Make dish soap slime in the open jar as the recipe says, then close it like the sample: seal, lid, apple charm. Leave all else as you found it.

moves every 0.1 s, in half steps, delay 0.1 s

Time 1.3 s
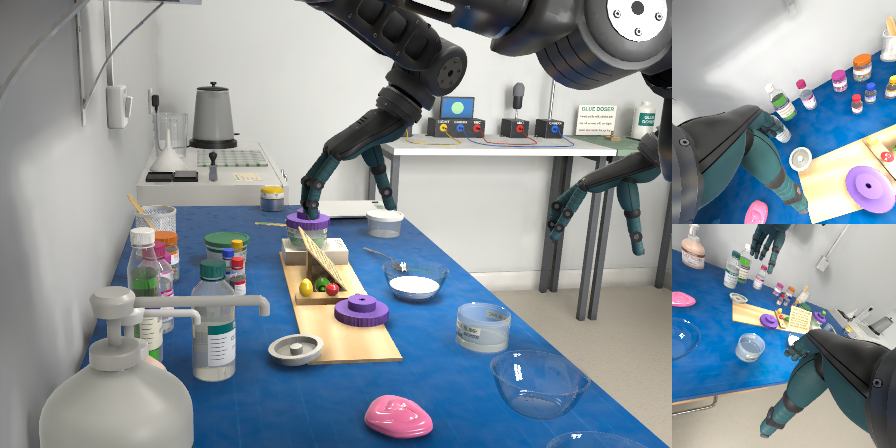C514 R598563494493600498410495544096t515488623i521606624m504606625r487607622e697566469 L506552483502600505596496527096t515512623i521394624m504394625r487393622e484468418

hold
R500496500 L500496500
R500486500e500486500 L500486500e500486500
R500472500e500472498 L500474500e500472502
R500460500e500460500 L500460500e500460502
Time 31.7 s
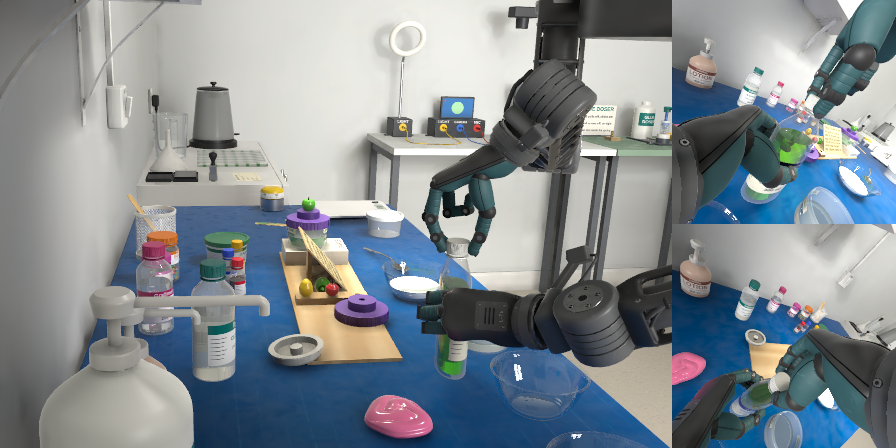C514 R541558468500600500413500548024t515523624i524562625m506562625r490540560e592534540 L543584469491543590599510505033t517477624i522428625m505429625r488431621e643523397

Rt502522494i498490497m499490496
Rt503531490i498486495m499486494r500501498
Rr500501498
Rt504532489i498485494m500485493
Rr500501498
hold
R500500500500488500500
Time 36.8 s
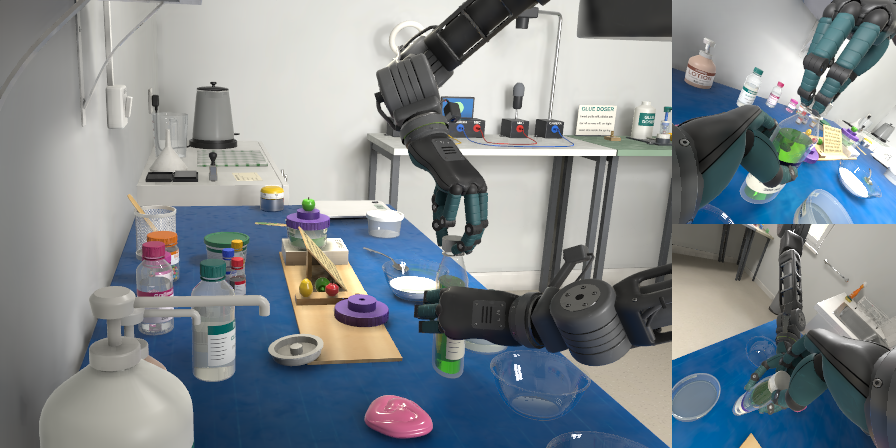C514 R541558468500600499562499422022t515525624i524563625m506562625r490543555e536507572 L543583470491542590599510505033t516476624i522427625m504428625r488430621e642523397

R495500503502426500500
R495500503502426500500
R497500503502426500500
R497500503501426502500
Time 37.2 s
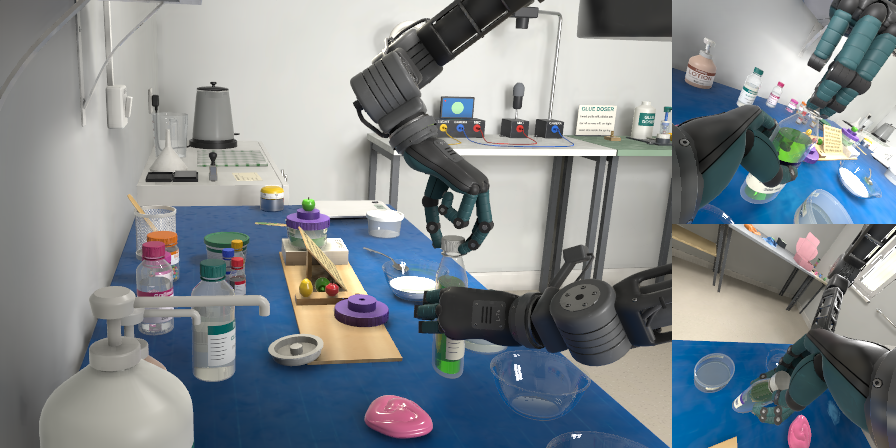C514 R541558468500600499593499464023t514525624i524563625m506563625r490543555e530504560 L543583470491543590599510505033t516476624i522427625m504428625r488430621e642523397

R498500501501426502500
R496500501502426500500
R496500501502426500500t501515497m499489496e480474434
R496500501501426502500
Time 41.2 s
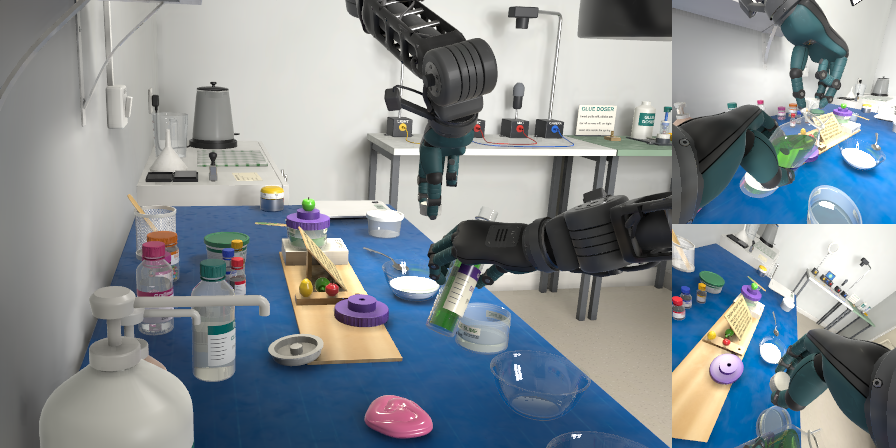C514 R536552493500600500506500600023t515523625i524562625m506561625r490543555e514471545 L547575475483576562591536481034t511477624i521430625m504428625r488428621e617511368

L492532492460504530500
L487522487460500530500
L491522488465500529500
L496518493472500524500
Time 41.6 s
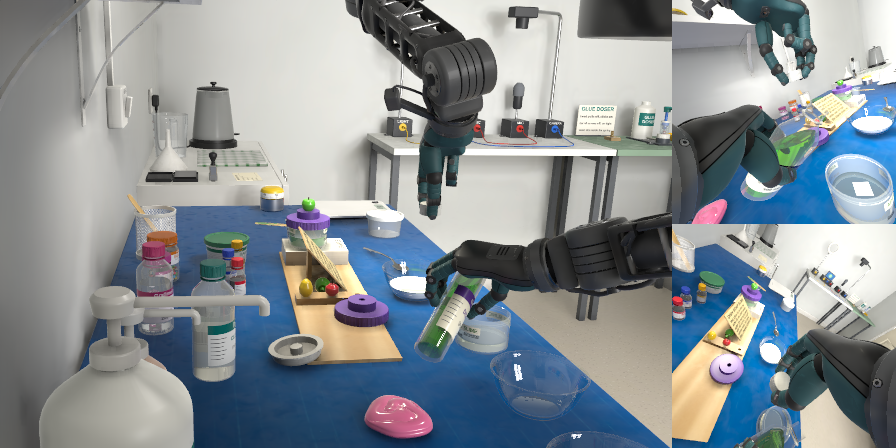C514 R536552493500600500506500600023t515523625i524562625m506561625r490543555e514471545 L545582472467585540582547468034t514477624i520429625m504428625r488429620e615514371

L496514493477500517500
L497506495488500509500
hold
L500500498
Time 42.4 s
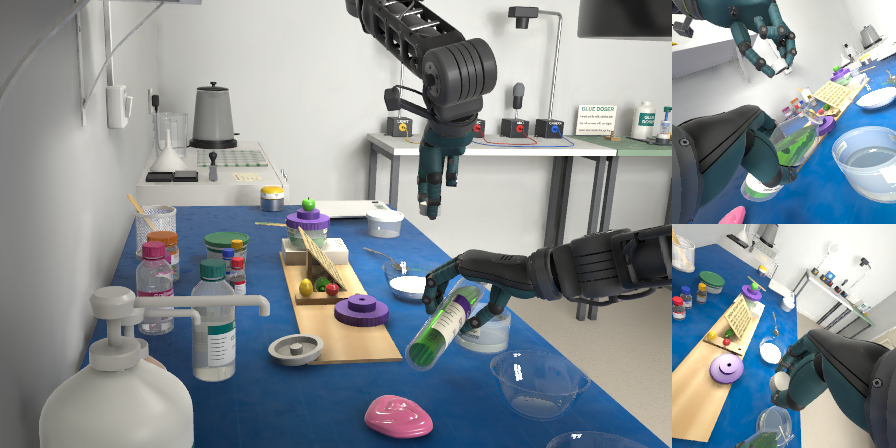C514 R536552493500600500506500600023t515523625i524562625m506561625r490543555e514471545 L544585471458586529577551461034t515477624i521429625m504428625r488430620e616515373

L501494502492498506500
L503490507487496511500
L502486509482496514500
L500486508480496516500
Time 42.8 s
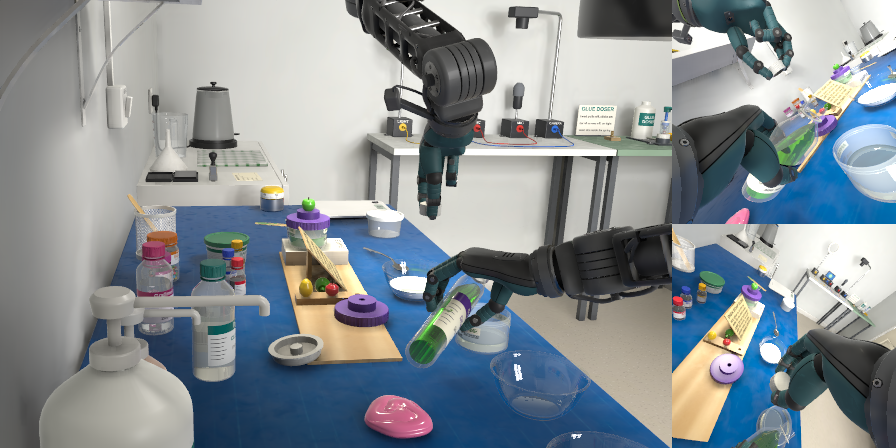C514 R536552493500600500506500600023t515523625i524562625m506561625r490543555e514471545 L544584471452585523574553459033t516477624i521429625m504428625r488430620e617517375

L501488506482496514500t503465487i500518495m500513496r500502500
L501492504488498509500
L501496502495498505500
hold
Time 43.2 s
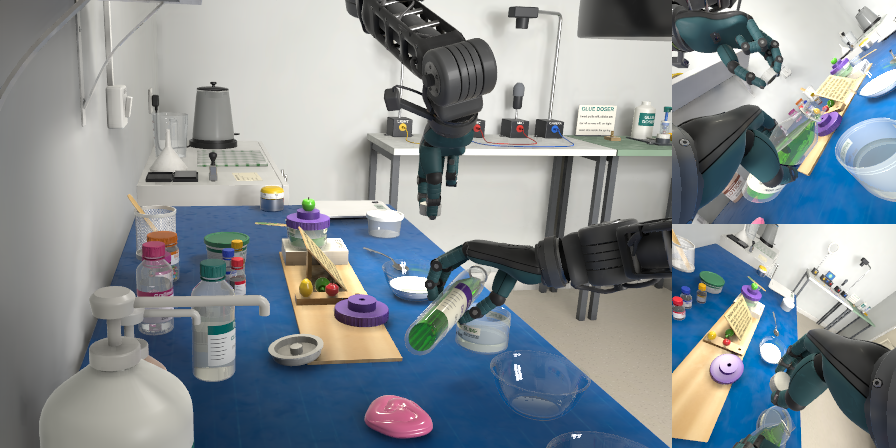C514 R537552493500600500506500600023t515523625i524562625m506561625r490543555e514471545 L543582472445582512571554455033t516477624i521429625m504429625r488430621e618518377

hold
hold
hold
hold
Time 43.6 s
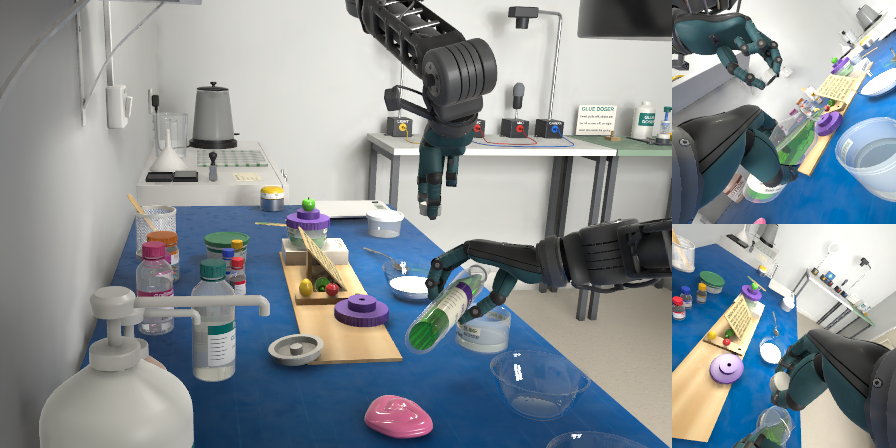C514 R536552493500600500506500600023t515523625i524562625m506561625r490543555e514471545 L543582472444582512571555455033t517477624i521429625m504429625r488430621e618518377

hold
hold
hold
hold
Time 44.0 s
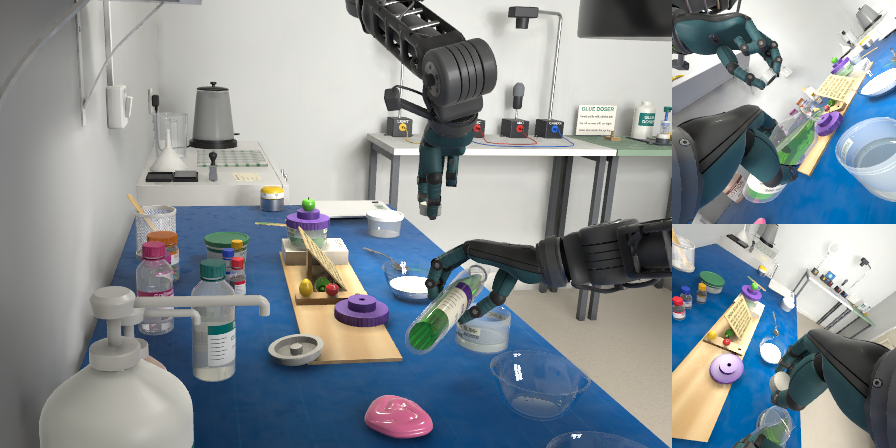C514 R536552493500600500506500600023t515523625i524562625m506561625r490543555e514471545 L543582472444582512571555455033t517477624i521429625m504429625r488430621e618518377

hold
hold
hold
hold
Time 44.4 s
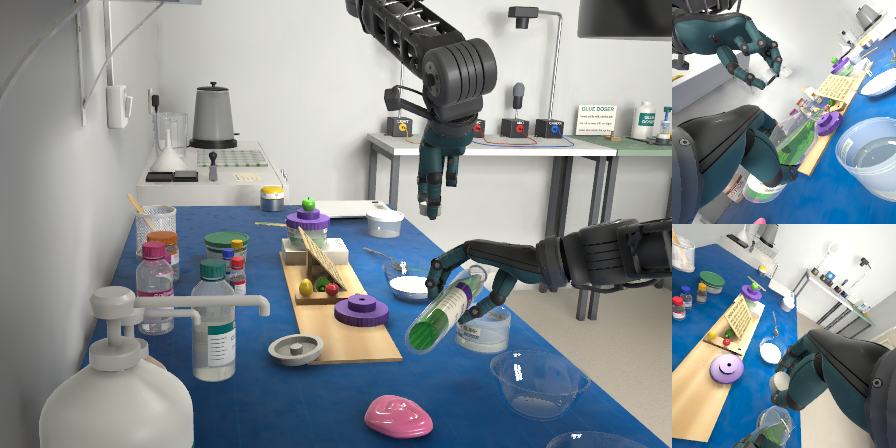C514 R536552493500600500506500600023t515523625i524562625m506561625r490543555e514471545 L543582472444582512571555455033t517477624i521429625m504429625r488430621e618518377

L500496500495500503500
L500492500493500504500
hold
hold
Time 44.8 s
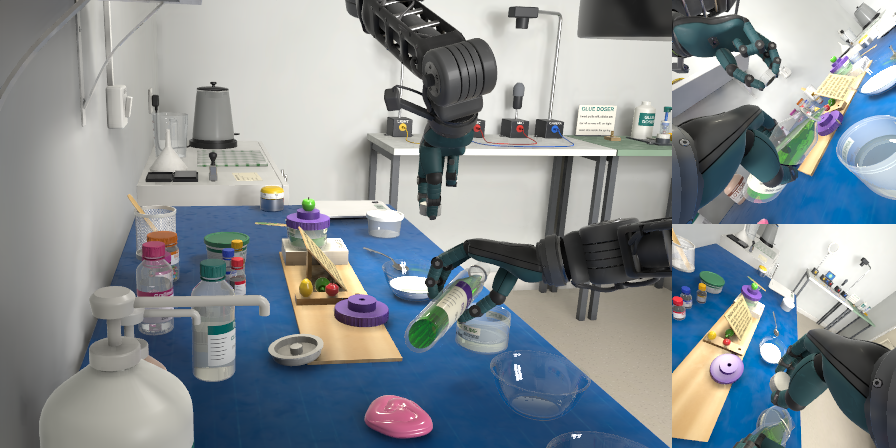C514 R536552493500600500506500600023t515523625i524562625m506561625r490543555e514471545 L543581472443581510570555453033t517477624i521429625m504429625r488430621e618518377

L500498500500500502500
hold
hold
hold
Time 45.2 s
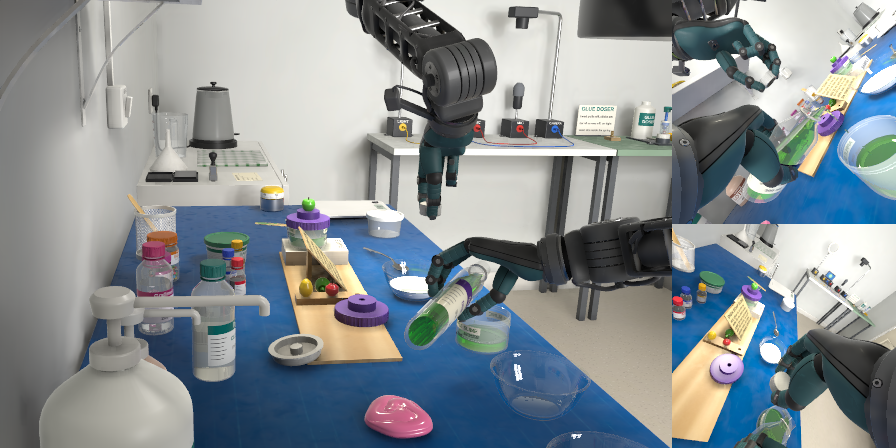C514 R536552493500600500506500600023t515523625i524562625m506561625r490543555e514471545 L543581472442581510569555453033t517477624i521429625m504429625r488430621e618518377

hold
hold
hold
hold
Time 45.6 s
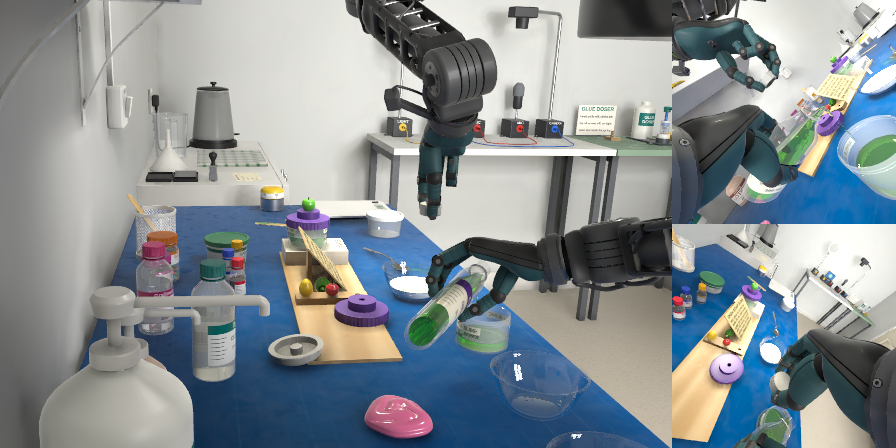C514 R536552493500600500506500600023t515523625i524562625m506561625r490543555e514471545 L543581472442581510569555453033t517477624i521429625m504429625r488430621e618518377

hold
hold
hold
hold
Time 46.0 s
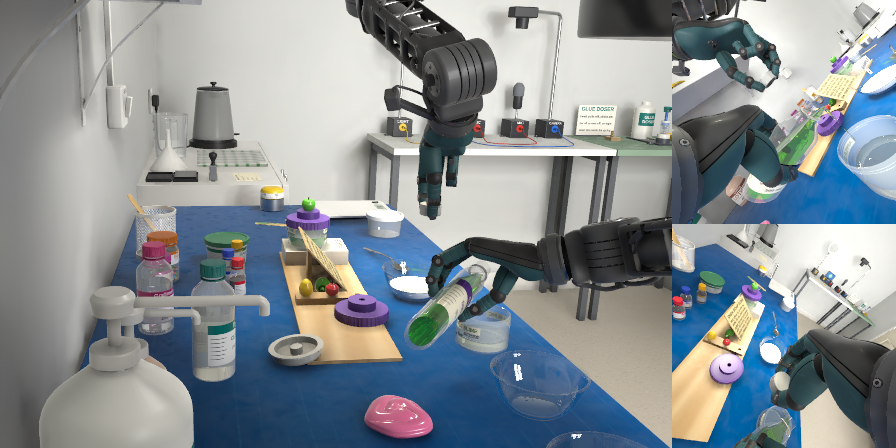C514 R536552493500600500506500600023t515523625i524562625m506561625r490543555e514471545 L543581472442581510569555453033t517477624i521429625m504429625r488430621e618518377

hold
hold
hold
hold
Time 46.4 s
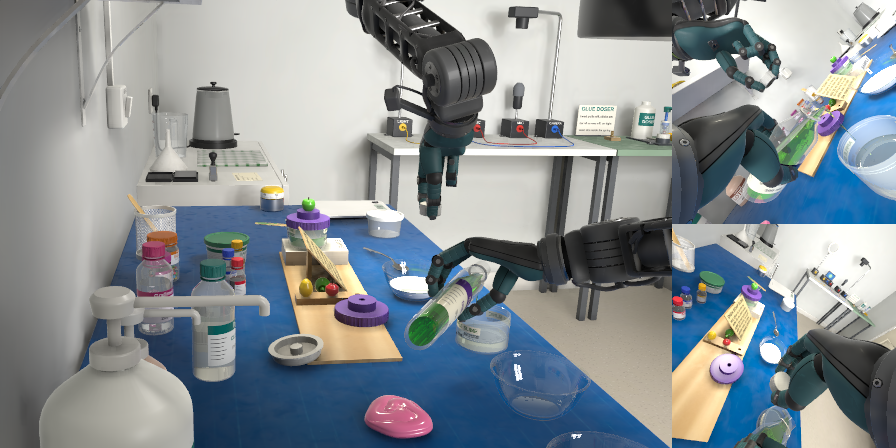C514 R536552493500600500506500600023t515523625i524562625m506561625r490543555e514471545 L543581472442581510569555453033t517477624i521429625m504429625r488430621e618518377

Rt500513497
hold
hold
hold
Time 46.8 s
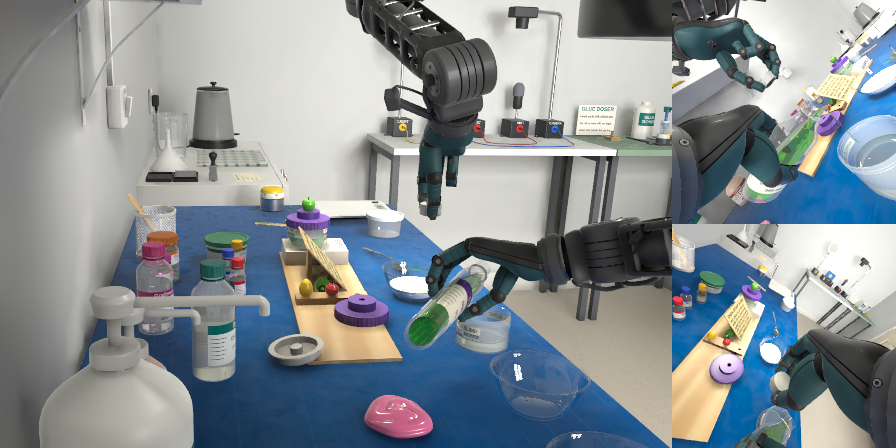C514 R536552493500600500506500600023t515523624i524562625m506561625r490543555e514471545 L543581472442581510569555453033t517477624i521429625m504429625r488430621e618518377

hold
hold
hold
hold
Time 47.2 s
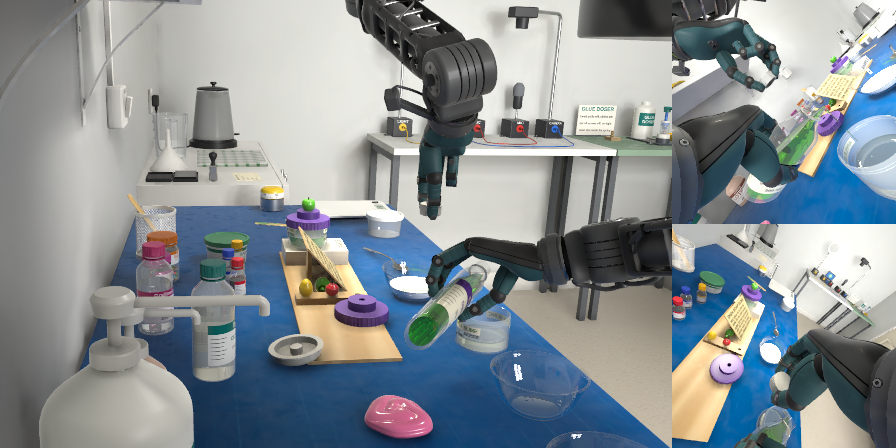C514 R536552493500600500506500600023t515523624i524562625m506561625r490543555e514471545 L543581472442581510569555453033t517477624i521429625m504429625r488430621e618518377

hold
hold
hold
L500500500502500499500
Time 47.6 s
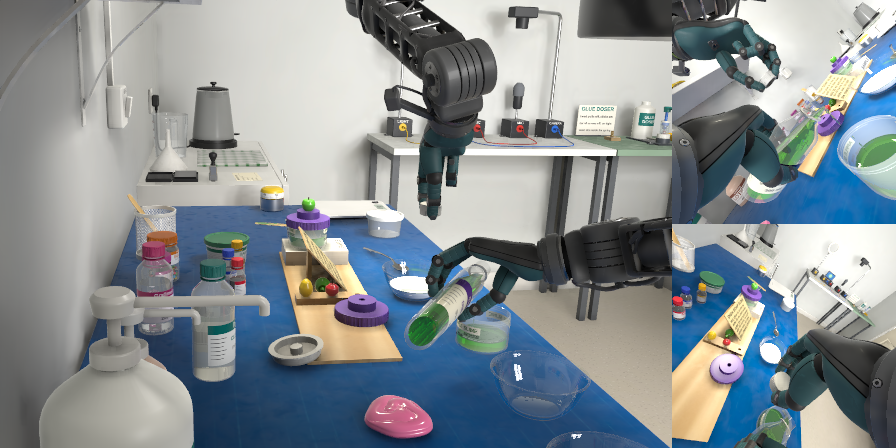C514 R536552493500600500506500600023t515523624i524562625m506561625r490543555e514471545 L543581472442581510569555453033t517477624i521429625m504429625r488430621e618518377

L500504500511500490500
L500510500521500482500
L500512500527500480500
L501512502527500480500
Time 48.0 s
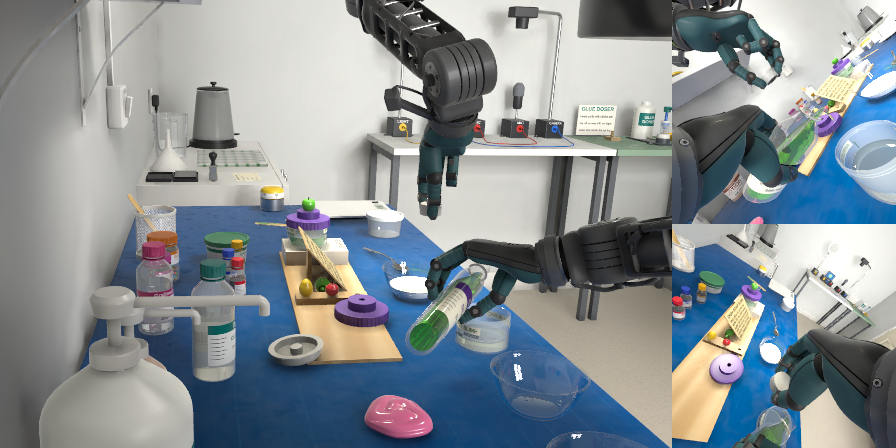C514 R536552493500600500506500600023t515523624i524562625m506561625r490543555e514471545 L544582472448584516573554457033t517477624i521429625m504429625r488430621e618518376

L501506502517500488500
L500500500505500495500
hold
hold
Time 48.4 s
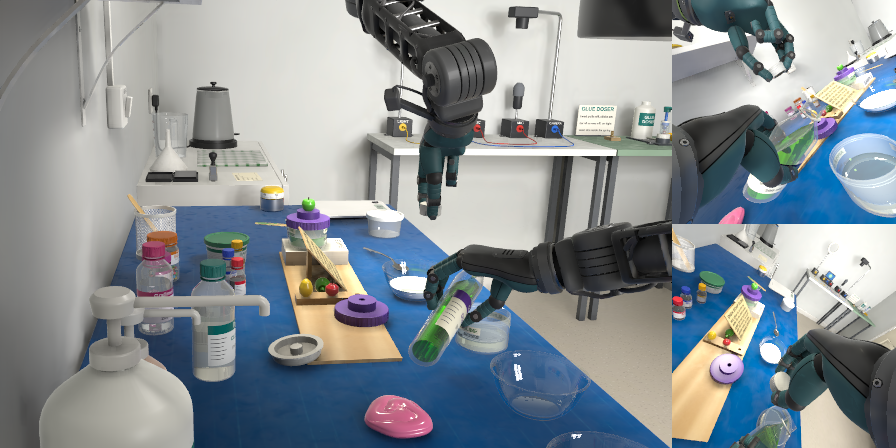C514 R536552493500600500506500600023t515523624i524562625m506561625r490543555e514471545 L544584473456586527578551464033t517477624i521429625m504429625r488430621e617517375

hold
hold
hold
hold
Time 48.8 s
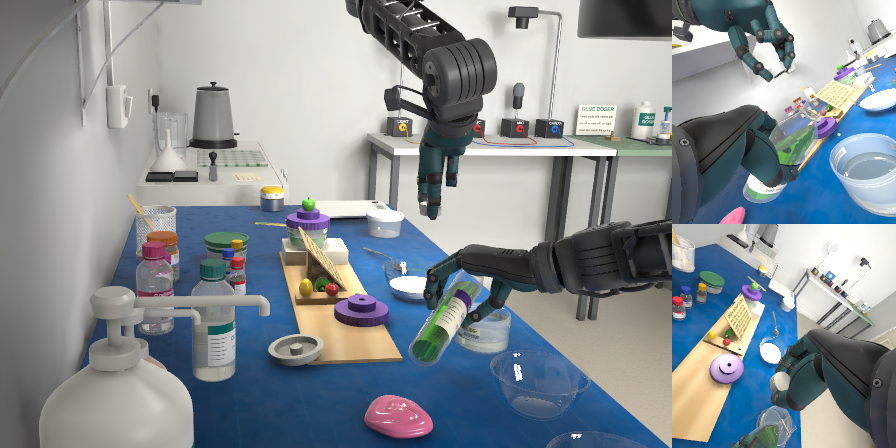C514 R536552493500600500506500600023t515523624i524562625m506561625r490543555e514471545 L544584473456586527578551464033t517477624i521429625m504429625r488430621e617517375

hold
hold
hold
hold
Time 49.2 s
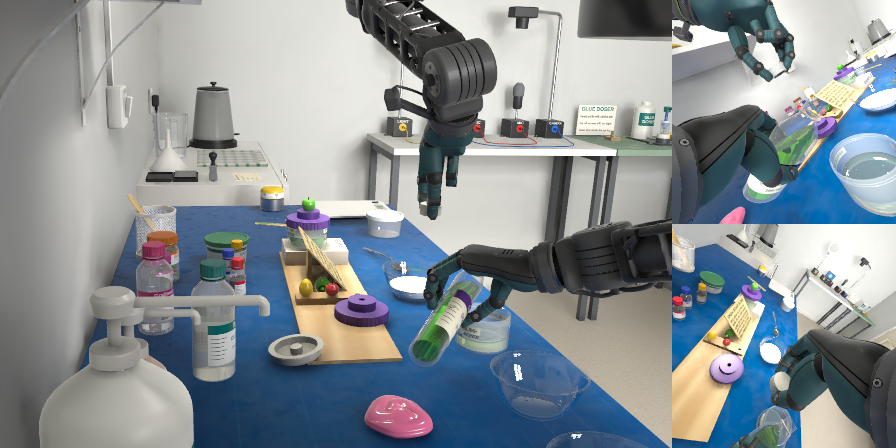C514 R536552493500600500506500600023t515523624i524562625m506561625r490543555e514471545 L544584473456586527578551464033t517477624i521429625m504429625r488430621e617517375

hold
hold
hold
hold
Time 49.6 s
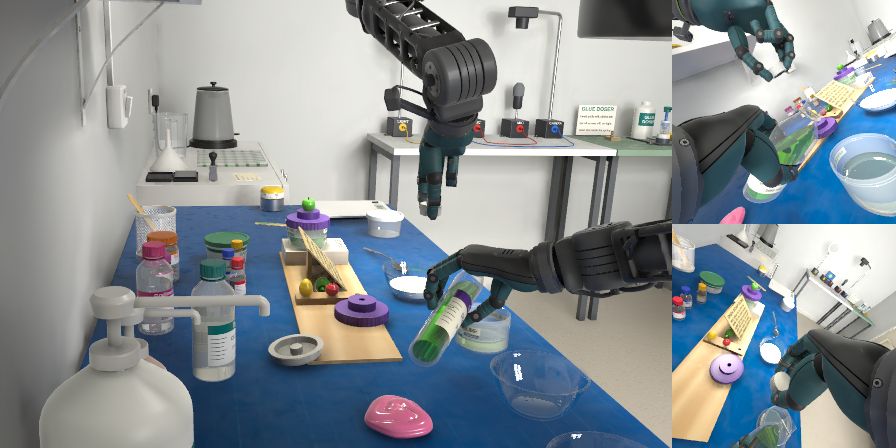C514 R536552493500600500506500600023t515523624i524562625m506561625r490543555e514471545 L544584473456586527578551464033t517477624i521429625m504429625r488430621e617517375

hold
hold
hold
hold
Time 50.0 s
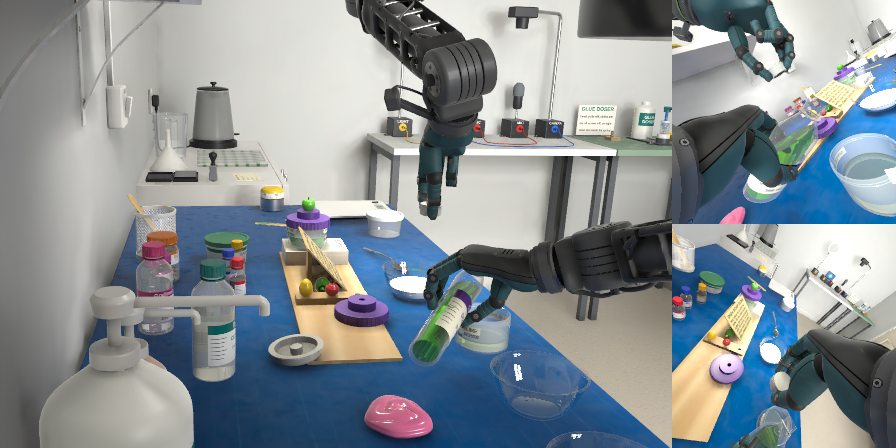C514 R536552493500600500506500600023t515523624i524562625m506561625r490543555e514471545 L544584473456586527578551464033t517477624i521429625m504429625r488430621e617517375

hold
hold
hold
hold
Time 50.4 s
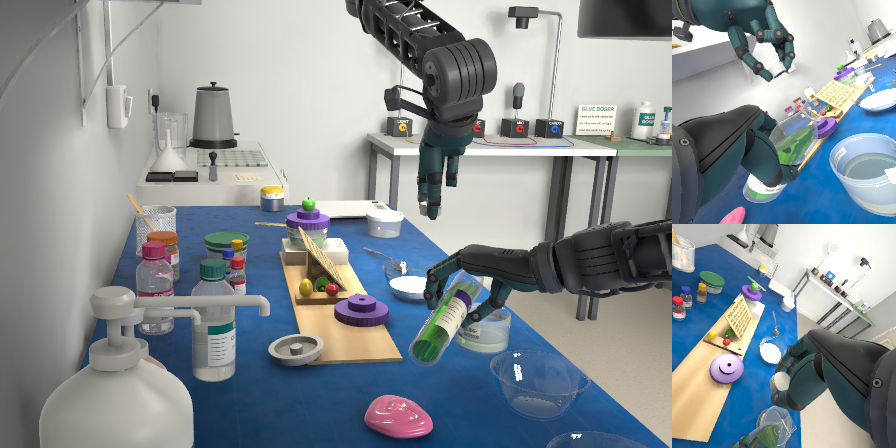C514 R536552493500600500506500600023t515523624i524562625m506561625r490543555e514471545 L544584473456586527578551464033t517477624i521429625m504429625r488430621e617517375

hold
hold
L500496500495500505500
L500494500488500509500
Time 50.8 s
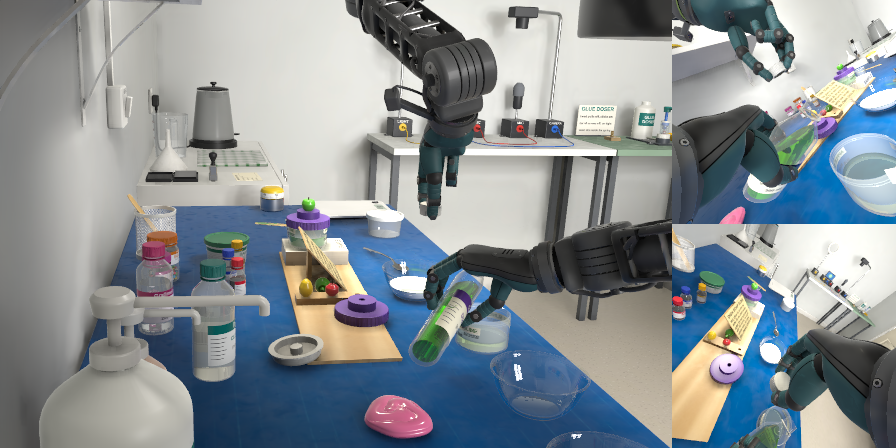C514 R536552493500600500506500600023t515523624i524562625m506561625r490543555e514471545 L544584473456586526578551464033t517477624i521429625m504429625r488430621e617517375

L500490500480500516500
L500488498477500517500
L500488498480500516500
L498490500485500513500
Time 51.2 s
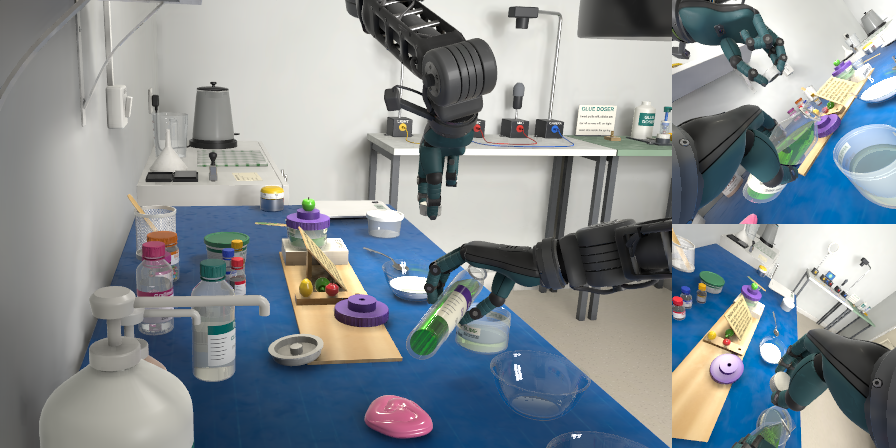C514 R536552493500600500506500600023t515523624i524562625m506561625r490543555e514471545 L544582472447583515572554457033t517477624i521429625m504429625r488430621e618518377

L498494500490500508500
hold
hold
L500498500
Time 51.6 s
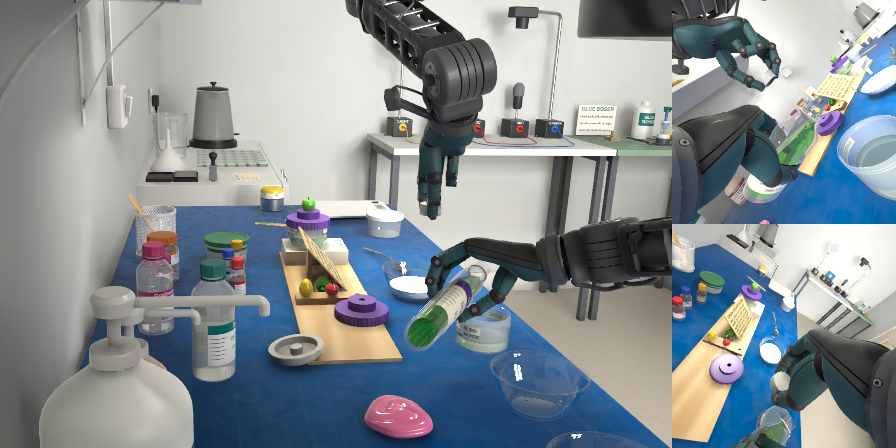C514 R536552493500600500506500600023t515523624i524562625m506561625r490543555e514471545 L543581472443581510570555453033t517477624i521429625m504429625r488430621e618518377

hold
hold
hold
hold
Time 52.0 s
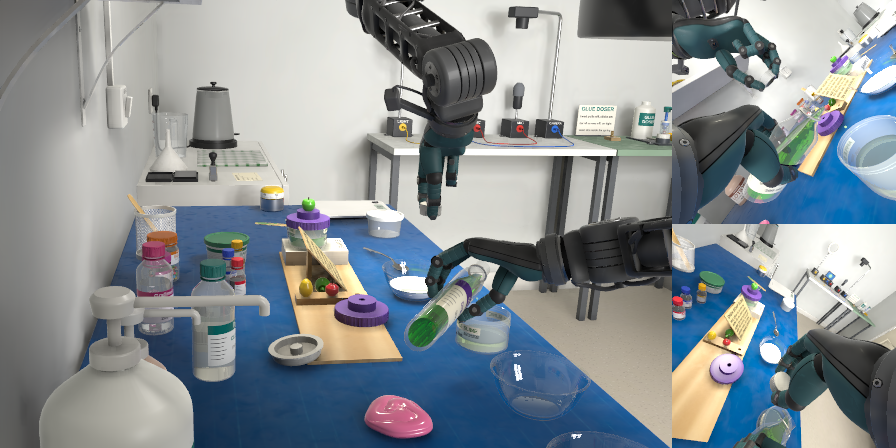C514 R536552493500600500506500600023t515523624i524562625m506561625r490543555e514471545 L543581472443581510570555454033t517477624i521429625m504429625r488430621e618518377

hold
hold
hold
hold
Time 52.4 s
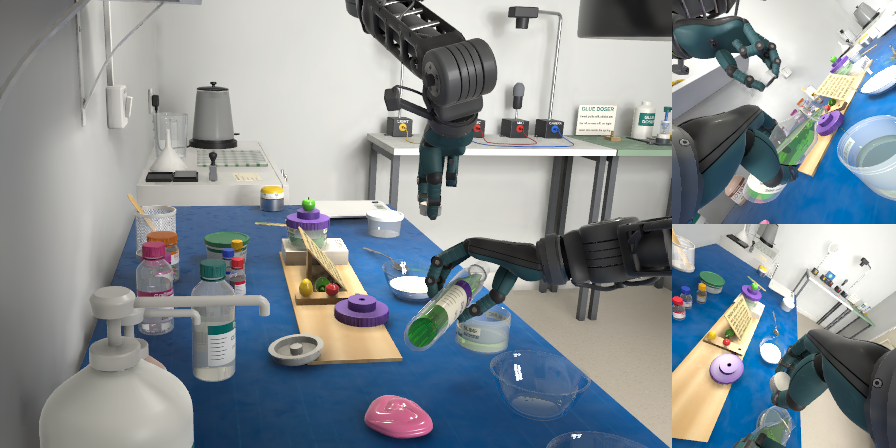C514 R536552493500600500506500600023t515523624i524562625m506561625r490543555e514471545 L543581472443581510570555454033t517477624i521429625m504429625r488430621e618518377

hold
hold
hold
hold
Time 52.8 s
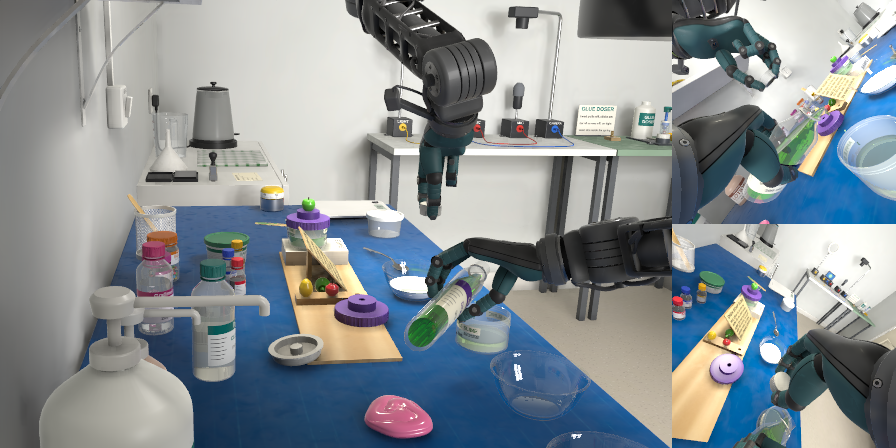C514 R536552493500600500506500600023t515523624i524562625m506561625r490543555e514471545 L543581472443581510570555454033t517477624i521429625m504429625r488430621e618518377

hold
hold
hold
hold
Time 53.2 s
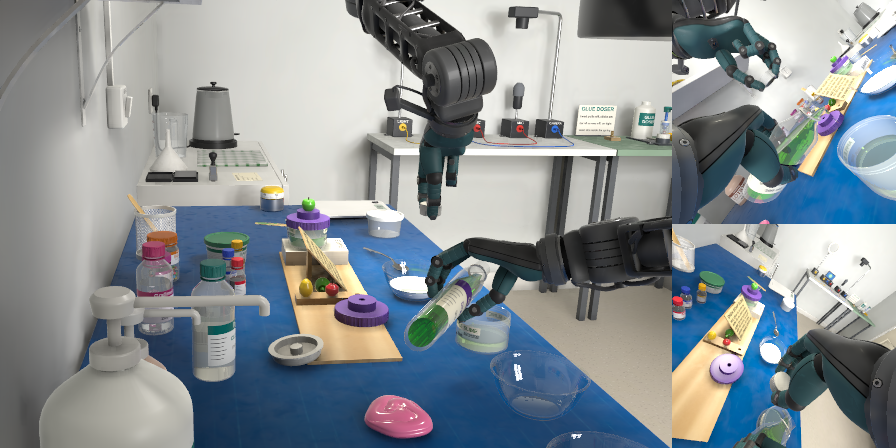C514 R536552493500600500506500600023t515523624i524562625m506561625r490543555e514471545 L543581472443581510570555454033t517477624i521429625m504429625r488430621e618518377

hold
hold
hold
hold
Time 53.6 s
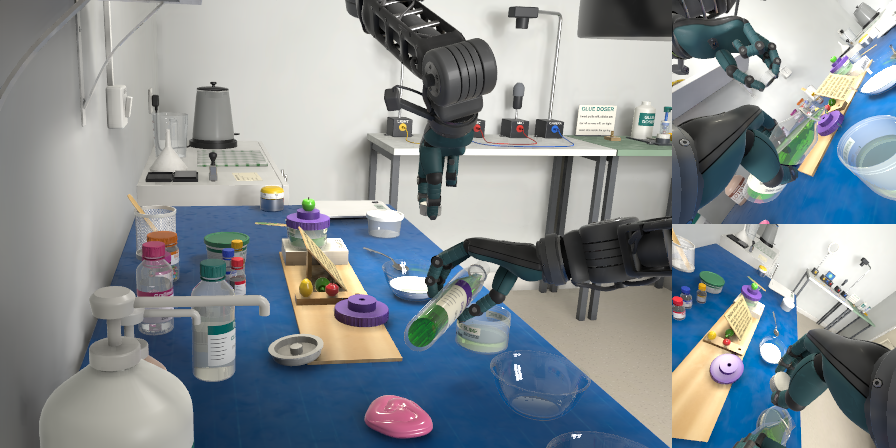C514 R536552493500600500506500600023t515523624i524562625m506561625r490543555e514471545 L543581472443581510570555454033t517477624i521429625m504429625r488430621e618518377

hold
hold
Rt502513497
hold
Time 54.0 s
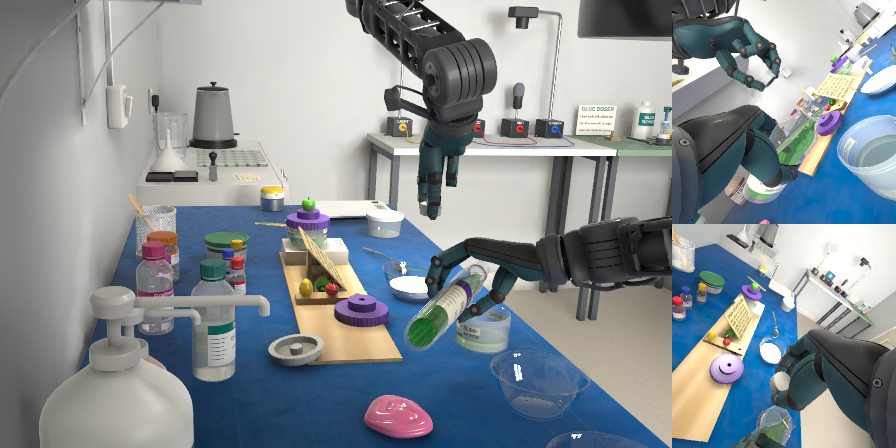C514 R536552493500600500506500600023t515523624i524562625m506561625r490543555e514471545 L543581472443581510570555454033t517477624i521429625m504429625r488430621e618518377

hold
hold
hold
L500496500498500501500
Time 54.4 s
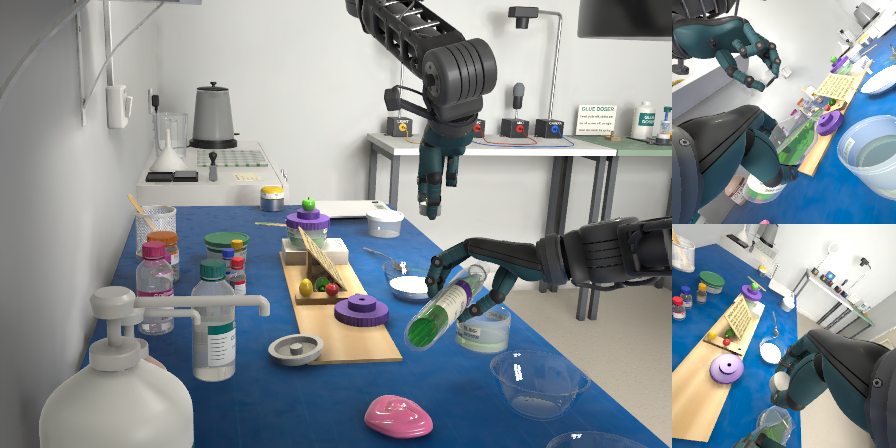C514 R536552493500600500506500600023t516523624i524562625m506561625r490543555e514471545 L543581472443581510570555454033t517477624i521429625m504429625r488430621e618518377

L500496500497500503500
hold
hold
hold
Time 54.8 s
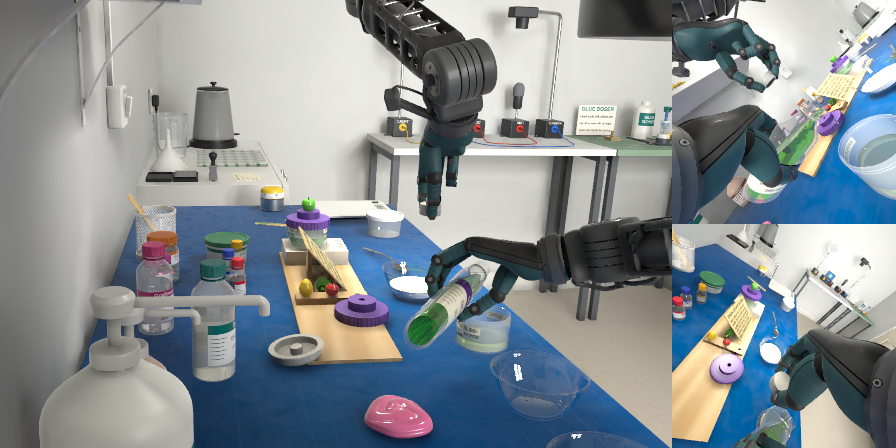C514 R536552493500600500506500600023t516523624i524562625m506561625r490543555e514471545 L543581472442581509569555453033t517477624i521429625m504429625r488430621e618519377

hold
Rt500513497
hold
hold
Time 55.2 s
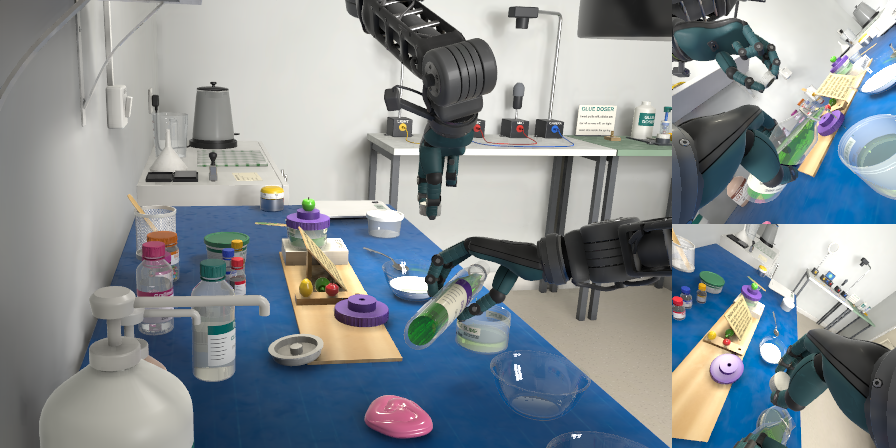C514 R536552493500600500506500600023t515523624i524562625m506561625r490543555e514471545 L543581472442581509569555453033t517477624i521429625m504429625r488430621e618519377

hold
hold
hold
hold
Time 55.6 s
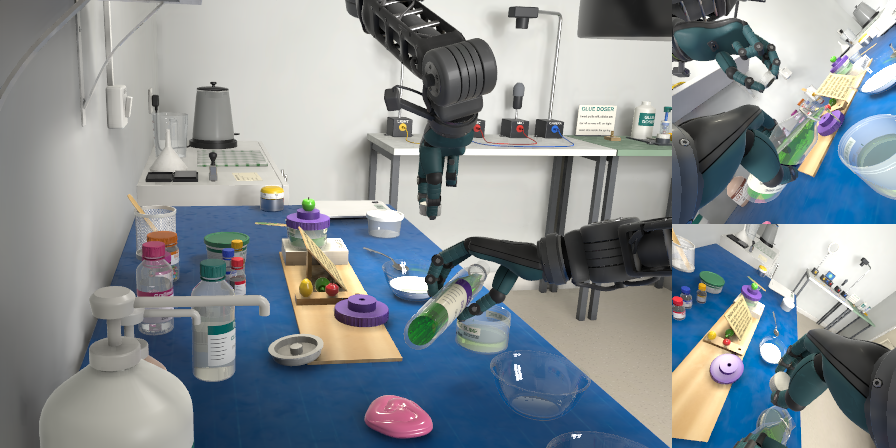C514 R536552493500600500506500600023t515523624i524562625m506561625r490543555e514471545 L543581472442581509569555453033t517477624i521429625m504429625r488430621e618519377

hold
hold
hold
hold
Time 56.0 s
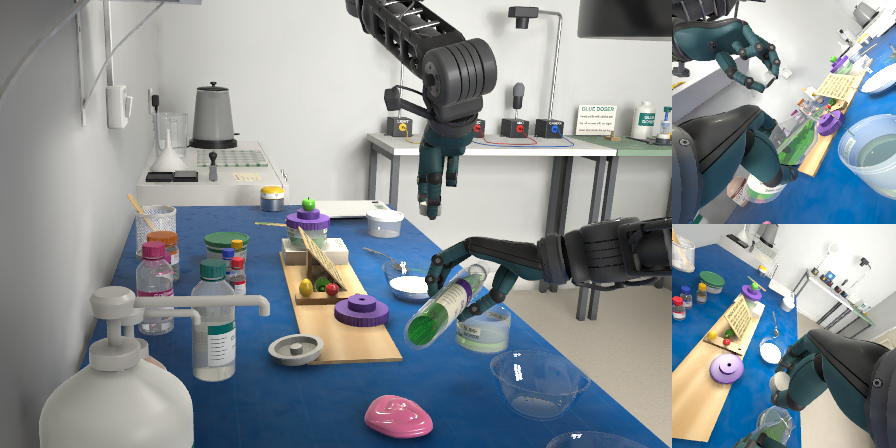C514 R536552493500600500506500600023t515523624i524562625m506561625r490543555e514471545 L543581472442581509569555453033t517477624i521429625m504429625r488430621e618519377

hold
hold
hold
hold
